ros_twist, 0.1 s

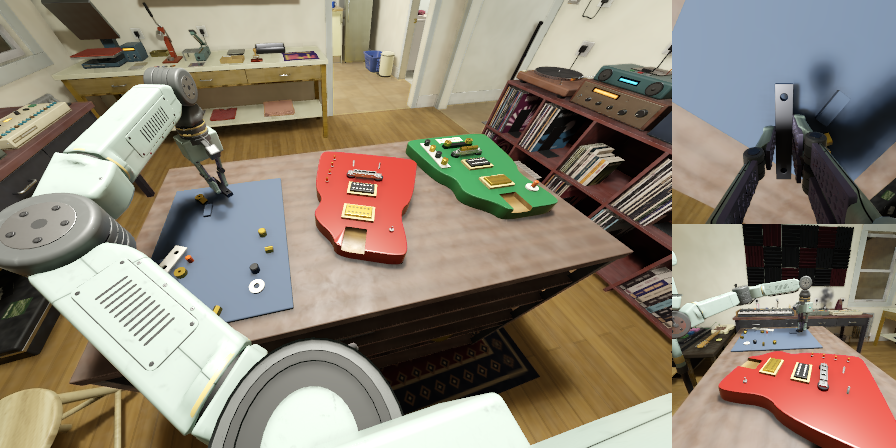R 819 185 65, 0 0 -100, -56 83 0, 17. Base. Head -14 48. Camera 233 -19 466, 65 -16 -74, -24 -97 0

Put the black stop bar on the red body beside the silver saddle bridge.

twist: {linear: {x: 0.001, y: -0.211, z: 0.099}, angular: {x: -0.01, y: -0.01, z: 0.25}}
gripper: {position: 0.000}
cmd_vel: {linear: {x: 0.000, y: 0.000}, angular: {z: 0.00}}
head: {pan: 0.00, tilt: 0.00}
